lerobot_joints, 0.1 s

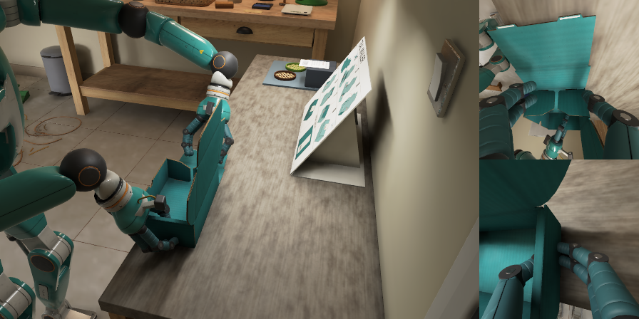R joints 57 36 -47 89 -135 66 -40, 585 -83 821, 45 27 -85, 12 -96 -24, 4, tips 0 -16 145, 12 4 144, -12 5 145. L joints 76 50 -72 56 -58 71 5, 570 193 851, -7 -55 -83, 99 -12 -1, 69, tips 0 44 146, 12 -43 147, -12 -42 147. Torso joints 475. Base. Camera 838 -563 1383, -18 80 -57, 97 24 2
{"right_j1.pos": 56.5, "right_j2.pos": 36.1, "right_j3.pos": -47.3, "right_j4.pos": 89.1, "right_j5.pos": -134.7, "right_j6.pos": 65.8, "right_j7.pos": -39.7, "right_grip.pos": 3, "right_thumb_x.pos": 0.0, "right_thumb_y.pos": -16.2, "right_thumb_z.pos": 145.1, "right_index_x.pos": 11.5, "right_index_y.pos": 3.7, "right_index_z.pos": 144.2, "right_middle_x.pos": -11.5, "right_middle_y.pos": 5.2, "right_middle_z.pos": 144.5, "left_j1.pos": 75.9, "left_j2.pos": 49.8, "left_j3.pos": -71.9, "left_j4.pos": 55.9, "left_j5.pos": -58.3, "left_j6.pos": 70.8, "left_j7.pos": 4.7, "left_grip.pos": 55, "left_thumb_x.pos": 0.0, "left_thumb_y.pos": 44.1, "left_thumb_z.pos": 145.7, "left_index_x.pos": 11.5, "left_index_y.pos": -42.6, "left_index_z.pos": 146.6, "left_middle_x.pos": -11.5, "left_middle_y.pos": -42.4, "left_middle_z.pos": 146.7, "t1.pos": 475.0, "forward.pos": 0.0, "left.pos": 0.0, "turn_left.pos": 0.0}

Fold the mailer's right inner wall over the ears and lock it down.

{"right_j1.pos": 55.7, "right_j2.pos": 36.3, "right_j3.pos": -47.6, "right_j4.pos": 90.5, "right_j5.pos": -135.4, "right_j6.pos": 67.1, "right_j7.pos": -37.7, "right_grip.pos": 0, "right_thumb_x.pos": 0.0, "right_thumb_y.pos": 10.6, "right_thumb_z.pos": 131.3, "right_index_x.pos": 11.5, "right_index_y.pos": -10.3, "right_index_z.pos": 137.2, "right_middle_x.pos": -11.5, "right_middle_y.pos": -12.9, "right_middle_z.pos": 134.5, "left_j1.pos": 80.2, "left_j2.pos": 51.7, "left_j3.pos": -75.6, "left_j4.pos": 61.8, "left_j5.pos": -65.9, "left_j6.pos": 72.3, "left_j7.pos": 1.0, "left_grip.pos": 55, "left_thumb_x.pos": 0.0, "left_thumb_y.pos": 44.7, "left_thumb_z.pos": 145.7, "left_index_x.pos": 11.5, "left_index_y.pos": -43.0, "left_index_z.pos": 146.6, "left_middle_x.pos": -11.5, "left_middle_y.pos": -42.5, "left_middle_z.pos": 146.6, "t1.pos": 474.9, "forward.pos": 0.1, "left.pos": 0.0, "turn_left.pos": 0.0}
